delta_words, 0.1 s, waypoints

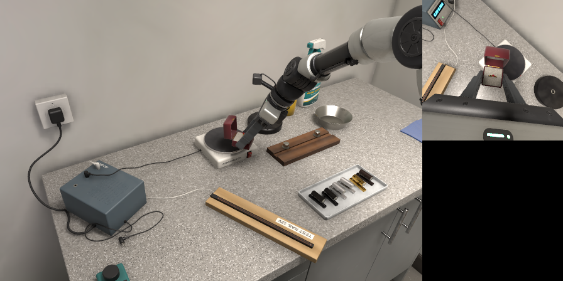R 104 613 854, -47 86 18, 36 0 93, 55. Camera 713, 0 59 81, 100 -1 0

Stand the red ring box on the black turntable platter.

R left 14 down 2 away 20 cw 12 close 10
